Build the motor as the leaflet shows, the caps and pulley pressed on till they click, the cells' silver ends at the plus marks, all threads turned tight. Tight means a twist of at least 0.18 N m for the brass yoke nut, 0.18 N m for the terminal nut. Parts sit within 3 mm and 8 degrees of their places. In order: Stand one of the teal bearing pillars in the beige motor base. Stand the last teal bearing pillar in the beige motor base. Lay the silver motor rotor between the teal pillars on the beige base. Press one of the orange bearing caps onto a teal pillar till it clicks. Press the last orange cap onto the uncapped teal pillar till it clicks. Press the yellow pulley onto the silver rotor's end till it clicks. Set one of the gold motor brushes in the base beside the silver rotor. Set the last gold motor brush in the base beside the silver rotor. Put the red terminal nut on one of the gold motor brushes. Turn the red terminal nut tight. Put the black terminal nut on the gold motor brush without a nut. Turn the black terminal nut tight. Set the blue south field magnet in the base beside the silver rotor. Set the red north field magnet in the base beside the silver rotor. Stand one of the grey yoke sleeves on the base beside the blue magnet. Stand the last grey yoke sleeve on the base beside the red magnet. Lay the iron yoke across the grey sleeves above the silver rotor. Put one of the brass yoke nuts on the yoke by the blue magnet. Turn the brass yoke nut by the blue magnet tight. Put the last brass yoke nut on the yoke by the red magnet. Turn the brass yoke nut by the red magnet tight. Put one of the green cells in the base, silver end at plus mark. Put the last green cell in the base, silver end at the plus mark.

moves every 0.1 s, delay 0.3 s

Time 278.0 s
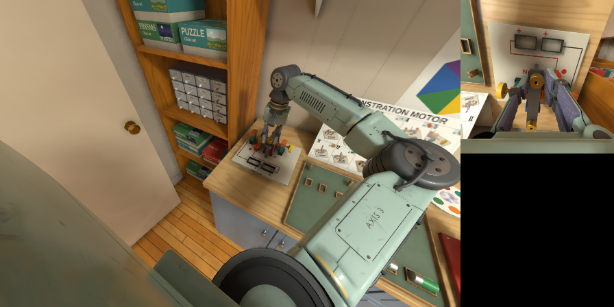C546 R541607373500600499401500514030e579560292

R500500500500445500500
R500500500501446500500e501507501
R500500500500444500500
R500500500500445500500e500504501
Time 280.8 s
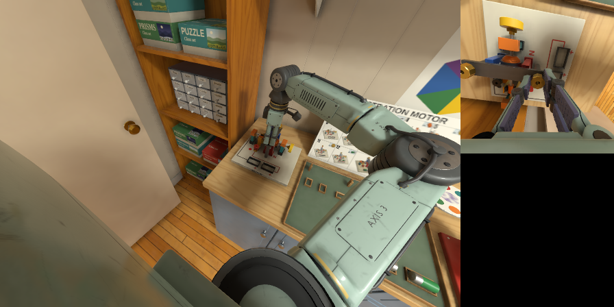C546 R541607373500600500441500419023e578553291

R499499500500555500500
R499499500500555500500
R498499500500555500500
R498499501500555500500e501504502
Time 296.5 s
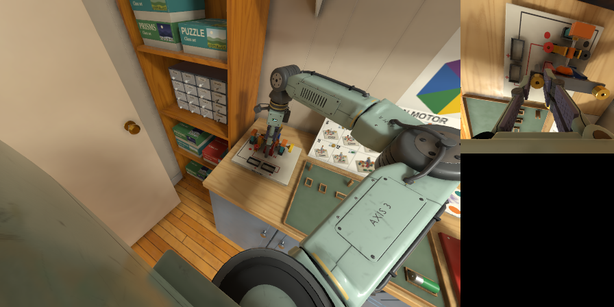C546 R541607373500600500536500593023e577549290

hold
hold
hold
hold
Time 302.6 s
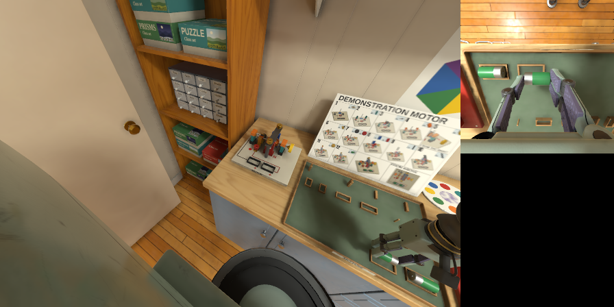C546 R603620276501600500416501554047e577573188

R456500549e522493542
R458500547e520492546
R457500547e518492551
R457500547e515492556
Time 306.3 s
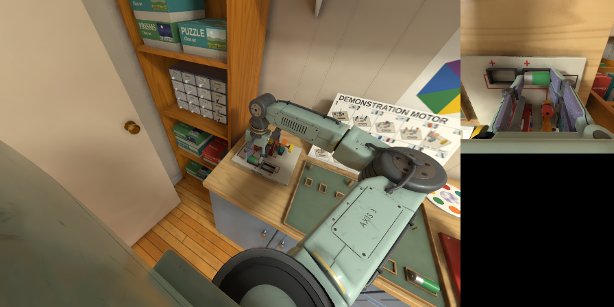C546 R525627364500600500415500553047e580565292

R500500500500500500510
R500501500500500500507
hold
R500500500
hold
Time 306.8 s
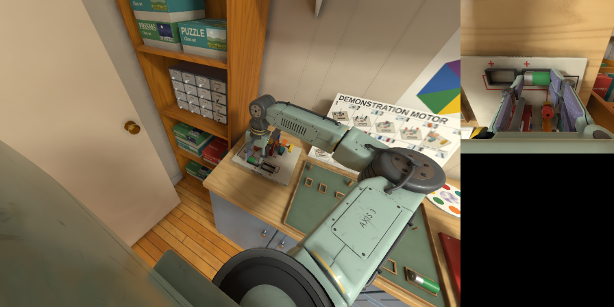C546 R525627364500600500415500553049e580565292

hold
hold
R501493499
R503486497
R511483489
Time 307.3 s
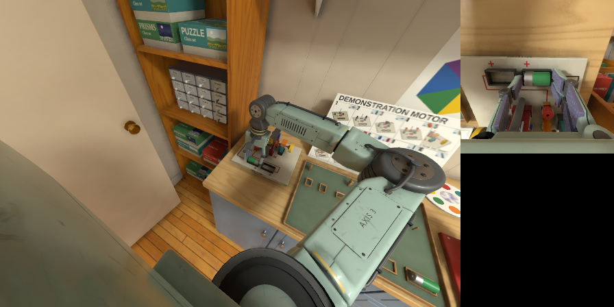C546 R525627364500600500415500553054e580565292

R520483479e513490475
R531490469e520492460
R540496460500500500503e523498450
R543500457e522501444
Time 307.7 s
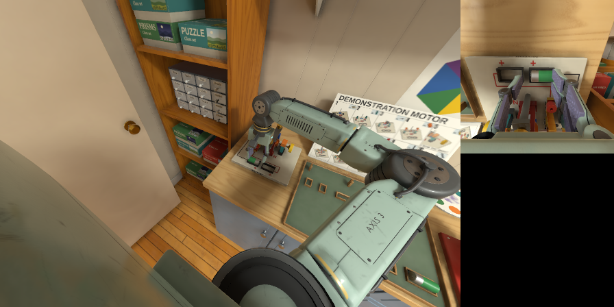C546 R531620357500600500415500553054e583562286

R544501456
R543500456
R544500456499501500503e509505441
R545500455e505505439
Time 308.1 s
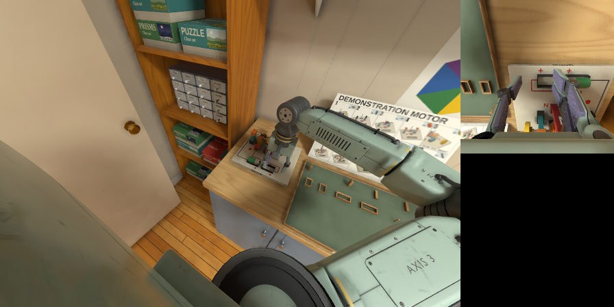C546 R550620339500600501415500553057e592562262

R543500456e500505442
R543501456e496506442
R544501456499500500503e492505445
R545500455e489507446
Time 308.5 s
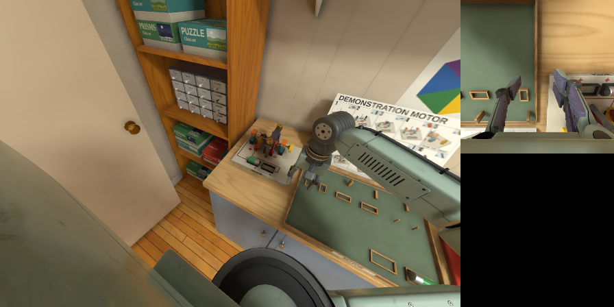C546 R566619321500600501416500554060e594565235

R543500456e486506450
R544500456
R544500457
R544500456e483505465
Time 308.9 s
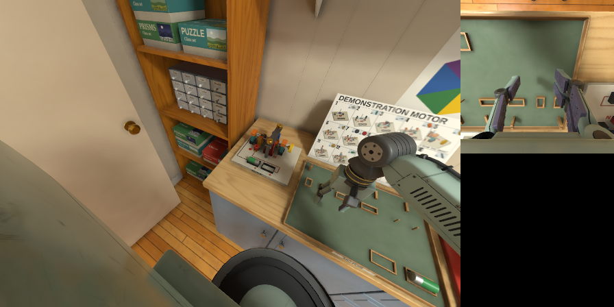C546 R585620301500600501416499554063e589568211

R543501457e483503469
R543502457e483504471
R543504456e485505477
R543506456e487506481
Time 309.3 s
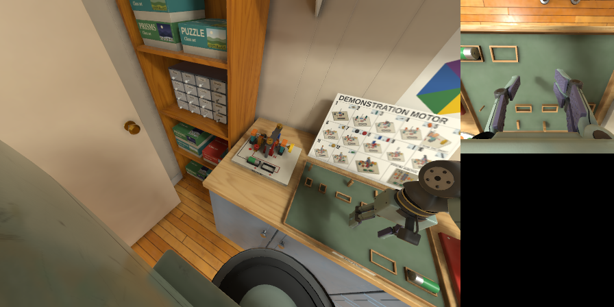C546 R604620282499600500416499554063e581571195

R541508459e489505485
R534508467
R524507477
R512504489
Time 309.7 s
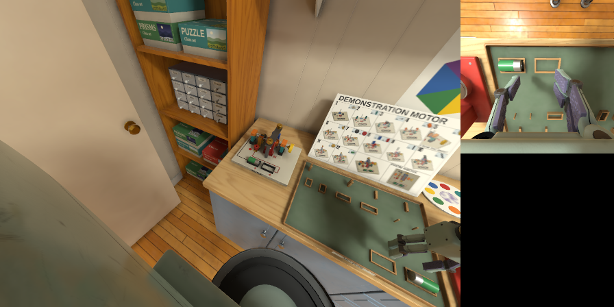C546 R622622263499600500416499554063e575573186

R504502496
hold
R500500500
hold
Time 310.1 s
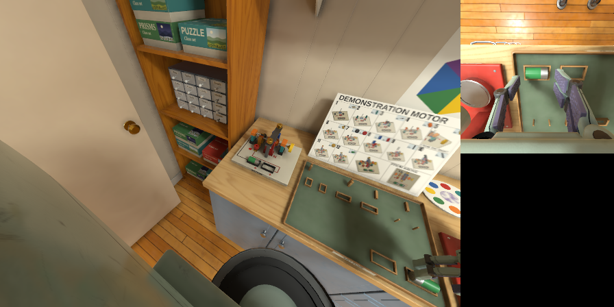C546 R628624256500600500416500554063e574574185

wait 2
R500502500
R500505499
R499510499
R499514499
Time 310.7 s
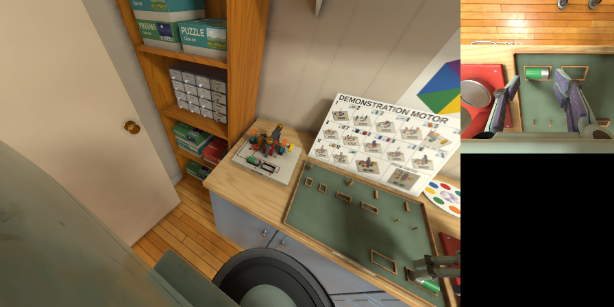C546 R628624256500600500416500554063e574575185

R499513499
R500510499
R500505500
hold
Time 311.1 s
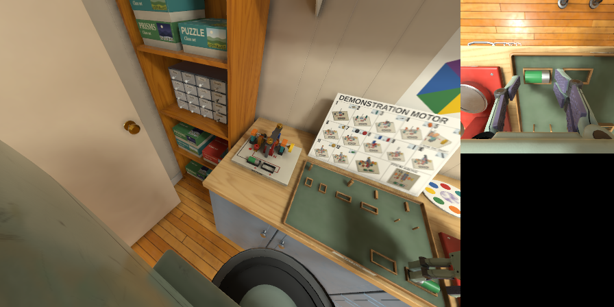C546 R628630256500600500416500554063e573578184

hold
R500500500500500500473
hold
hold
hold
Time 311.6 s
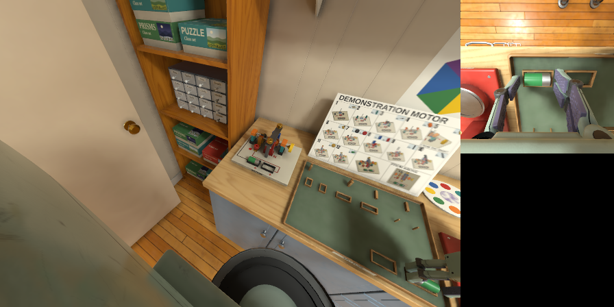C546 R628631256500600500416500554063e573578184

hold
hold
hold
hold
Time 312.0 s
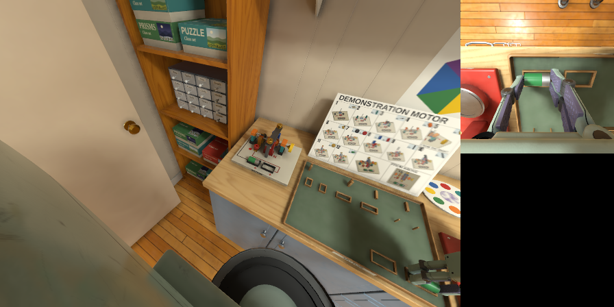C546 R628631256500600500416500554048e573578184

hold
hold
R499493501500499500500e499494499
R497485503500497500500
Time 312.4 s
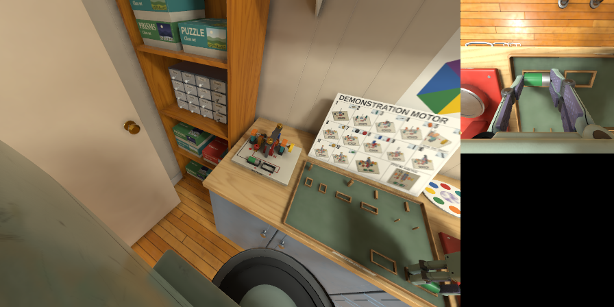C546 R628631256500600500416500554047e573578184

R490476511500490500500
R482473521500481500500
R472481531500471500500e508489511
R463492540500463500500e511494515
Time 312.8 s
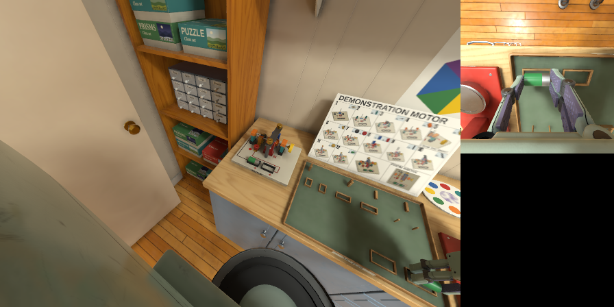C546 R626625258500600500412500548047e574575185

R459498544500459500500e514501519
R459500544500459501500e516502523
R459500545500458501500e518502528
R459500545500459500500e519503533
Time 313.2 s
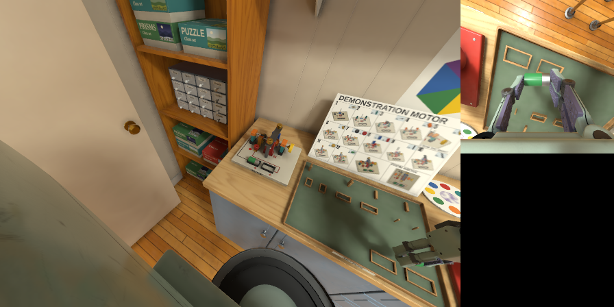C546 R614620272501600500400501506047e579573191

R459500545501459501500e518502536
R459500546501458501500e518502540
R460499545500459500500e517500545
R459500545500459500500e515499551
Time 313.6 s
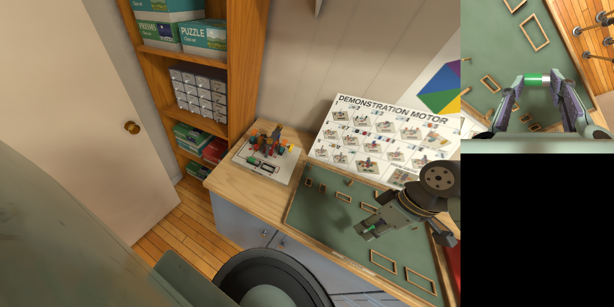C546 R594619294500600500421500439047e587573205

R458501545500458501500e513502551
R459500545501458501500e509501553
R459500545501459500500e505501557
R459500545501459500500e501503559
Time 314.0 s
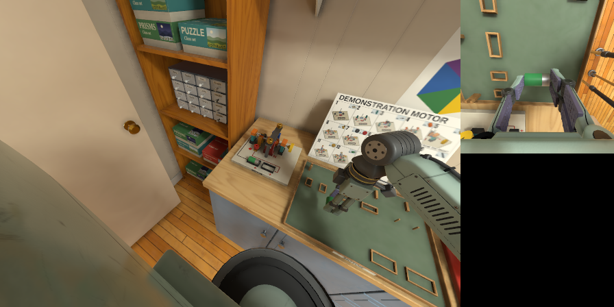C546 R578619312500600499464499407047e594573227

R459499546501458500500e497499559
R459500545501458500500e492501560
R459500544500459500500e488501559
R462500541500462501500e485499553
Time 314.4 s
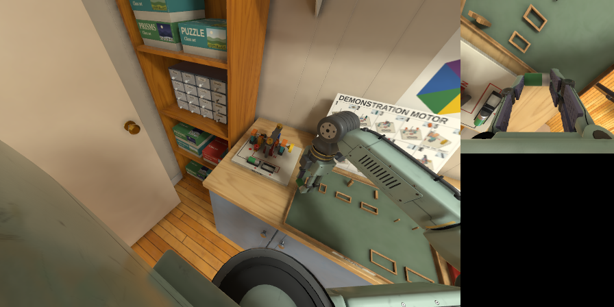C546 R561620331500600500526500404047e595573253

R470502533501469501500
R480504522501479500500
R490505512501489500500
R497504505
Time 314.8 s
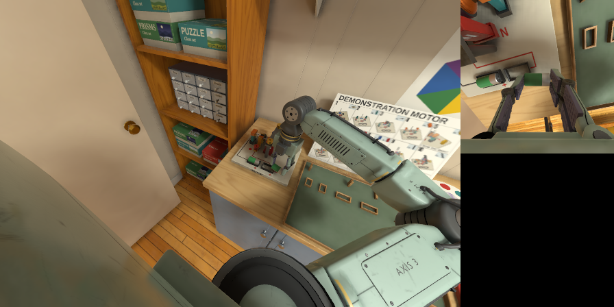C546 R544620350500600499576499435047e590573276

R500502500
R500501499500500500500
R500500500
hold
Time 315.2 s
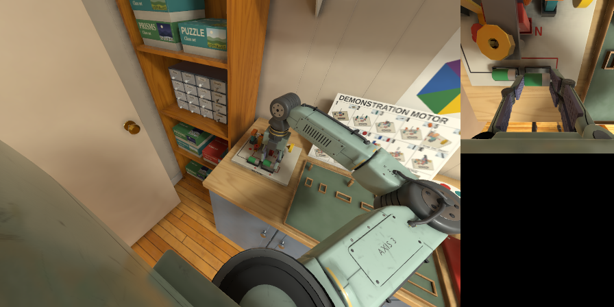C546 R540622355500600500585500447047e588574280

hold
hold
hold
R501501501
